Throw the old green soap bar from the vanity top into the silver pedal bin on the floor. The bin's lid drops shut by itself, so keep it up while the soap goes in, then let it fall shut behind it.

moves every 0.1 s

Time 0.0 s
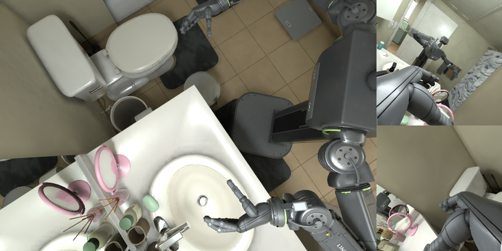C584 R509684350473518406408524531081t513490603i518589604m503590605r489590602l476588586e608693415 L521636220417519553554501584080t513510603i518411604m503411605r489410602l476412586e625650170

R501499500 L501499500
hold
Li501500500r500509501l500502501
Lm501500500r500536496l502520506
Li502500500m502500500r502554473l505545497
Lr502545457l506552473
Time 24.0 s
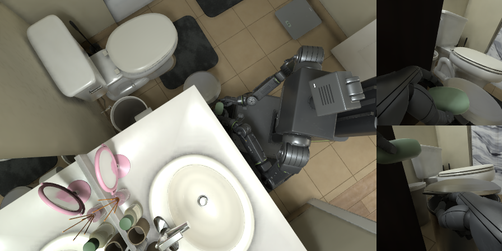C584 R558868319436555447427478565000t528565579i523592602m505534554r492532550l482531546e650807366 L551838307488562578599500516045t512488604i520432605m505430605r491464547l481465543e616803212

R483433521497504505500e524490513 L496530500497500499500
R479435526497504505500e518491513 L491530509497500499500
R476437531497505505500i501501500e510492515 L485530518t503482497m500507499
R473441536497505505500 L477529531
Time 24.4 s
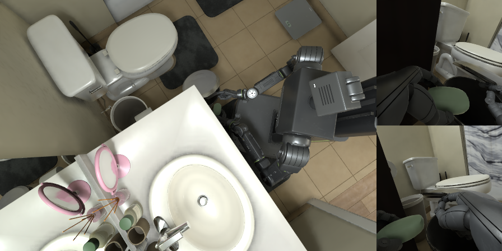C584 R552847327431551448431477569000t528565579i524592602m505534554r492532550l482531546e657804370 L548848309488564576599500516045t512488604i520432605m505430605r491464547l481465543e615806217

R471445539498505505500 L471528542
R469451542498505505500 L468526548
R469458542498504504500i500502499 L468525549e472509558
R474468535498503504500 L470522547e473505557
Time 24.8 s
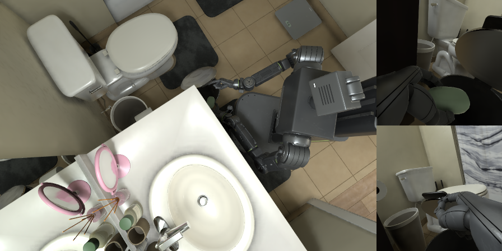C584 R542831340426546450436476573000t528565579i525591603m505534554r492532550l482531546e654802378 L539857323488564576599499516044t513488605i520432605m505430605r491464547l481465543e608810233

R481478526 L472520544e475501554
R489488515499502502500i500503499 L478515535
L485510525
L492505514
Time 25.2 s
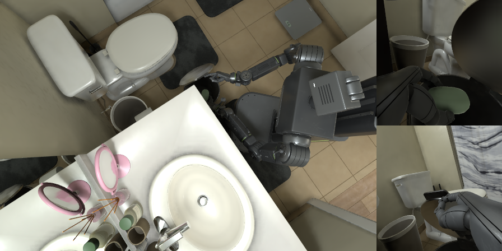C584 R537826347424544451438475574000t528565579i524593602m505534554r492532550l482531546e651801382 L531863335488564576599499516044t513488605i520432605m505430605r491464547l481465543e601810249

L496502507
Ri500502499
hold
Ri500501499
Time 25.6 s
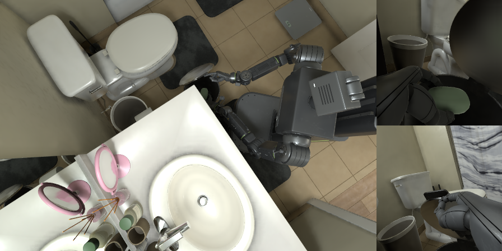C584 R537825347424543452438475575000t528565579i524594601m505534554r492532550l482531546e651801382 L530864337488564576599499516044t513488605i520432605m505430605r491464547l481465543e600810251

hold
Ri500499500 Lt501486498i499509499m500505499
Lt500495500i500503500m500502500
Ri500499501 Lt500501500i500499500m500499500
Ri500499501 Lt500501500
